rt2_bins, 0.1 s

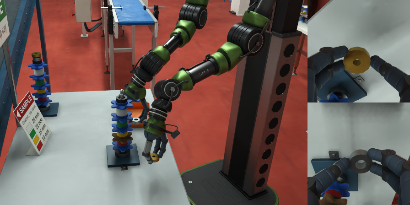R 569 4 95, 4 13 -99, -97 26 0, 24, tips 0 -20 144, 12 21 146, -12 22 146. L 624 264 95, 0 0 -100, 87 50 0, 30, tips 0 24 144, 12 -23 146, -12 -25 146. Base. Camera 1108 1103 809, -44 -77 -46, -88 48 3

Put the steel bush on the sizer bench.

0 128 128 123 128 128 128 235 128 128 128 128 128 128 128 128 128 128 128 123 128 128 128 223 128 128 128 128 128 128 128 128 128 128 128 128
